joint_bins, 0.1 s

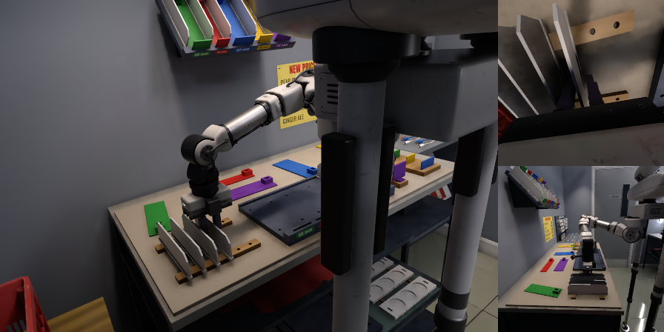R joints 36 103 -97 135 -85 76 97, 535 173 42, 0 0 -100, 0 -100 0, 22. Torso joints 641. Base. Camera -126 440 484, 80 -48 -36, -54 -84 -9

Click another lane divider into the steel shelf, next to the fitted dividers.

128 128 128 128 128 128 128 0 128 128 128 128
